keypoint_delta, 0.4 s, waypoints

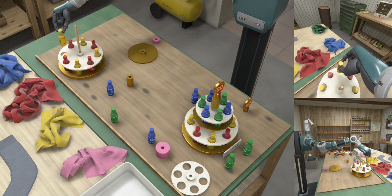R -394 975 1314, -14 87 -47, -95 1 30, 5, tips 16 33 124, 16 61 125, 7 45 65, -10 42 58, -22 41 53. Base. Camera 1193, 0 74 67, 100 0 0

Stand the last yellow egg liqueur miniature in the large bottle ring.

R489558508493500501503500498t500507498i501493498m500499500r500500500l500500500 B500500500
